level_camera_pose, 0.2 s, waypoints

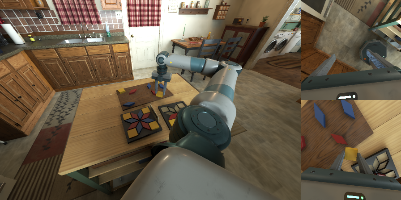R 76 464 621, 0 100 1, 93 0 -37, 50. L -506 281 -289, 0 100 0, 52 0 85, 128. Base. Head -59 41. Camera 539, 0 66 75, 100 0 0
R519616405500600501593500463050 L374570178500600500552500585128 B500500500 E500500

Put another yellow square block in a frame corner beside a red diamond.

R532616391500600500582500442040
